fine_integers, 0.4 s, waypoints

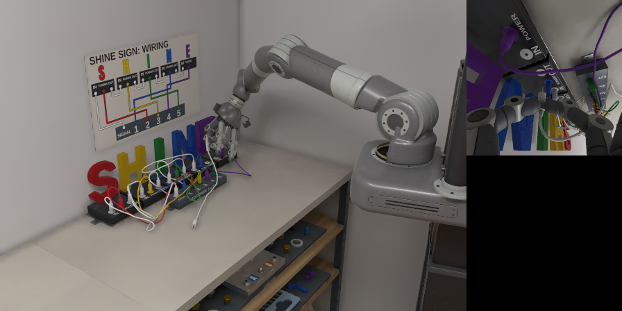R 730 -348 99, 41 39 -82, -69 72 0, 4, tips 0 -18 159, 30 126 156, 0 9 161, -30 127 155. Base. Camera 57 1248 804, 31 -86 -40, -94 -34 -1
72982,-34778,9899,-9509,23775,2961,442,0,-1822,15901,3034,12585,15587,0,950,16062,-3034,12719,15450,0,0,0

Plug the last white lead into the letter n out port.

73378,-34863,7678,-9441,23743,2824,0,0,686,14024,3034,12609,15565,0,-2606,12966,-3034,12751,15420,4,0,1
